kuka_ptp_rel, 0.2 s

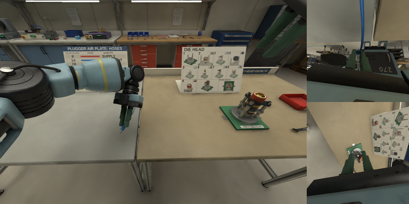R joints 160 49 -85 103 101 -109 -36, 477 -276 367, 40 -9 -91, 91 1 41, 23. L joints 131 10 -115 64 139 -114 29, 471 113 90, -71 17 -68, -33 -94 11, 12. Torso joints 366. Base. Head -1 41. Camera 213 -1 426, 76 -1 -65, -1 -100 0

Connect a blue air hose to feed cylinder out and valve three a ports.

R: PTP_REL {A1 -0.10, A2 0.09, A3 -0.04, A4 0.13, A5 -0.03, A6 0.08, A7 0.03}
L: PTP_REL {A1 3.10, A2 -0.35, A3 -0.27, A4 3.05, A5 -1.88, A6 1.11, A7 -5.64}
L: GRIP(0.0)
